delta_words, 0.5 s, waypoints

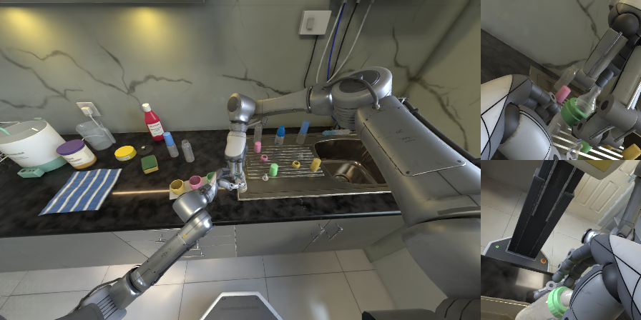R 2 460 411, 8 100 -1, -29 1 -96, 48, tips 13 19 133, 27 81 135, 7 84 134, -11 44 65. L 2 514 413, 93 31 22, 23 -1 -97, 32, tips 14 -25 133, 25 -71 135, 7 -75 135, -11 -75 131. Camera 1470, 0 70 71, 100 0 0

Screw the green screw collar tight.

R right 65 up 42 away 4 ccw 37 tipright 6 open 10t499495501i499506500m500504501r500499506 L down 4 tipaway 0 close 15t491472491i499513496m500509496r500505499
